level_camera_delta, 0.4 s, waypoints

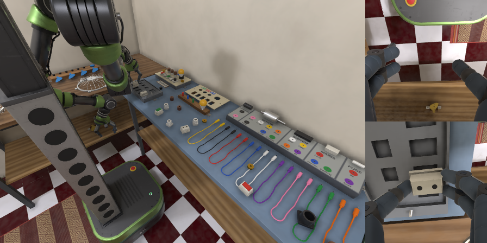R -332 545 1052, -2 100 -1, -77 -2 -64, 35, tips 0 -25 145, 12 27 147, -12 27 146. L -506 788 801, 0 100 0, -84 0 -54, 69, tips 0 44 145, 12 -42 147, -12 -42 147. Base. Camera 1413, 0 65 76, 100 0 0

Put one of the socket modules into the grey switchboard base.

R500514500500501500486t500514496i500488497m500488497 L500500500500500500501t500501500i500500500m500500500 B500499500
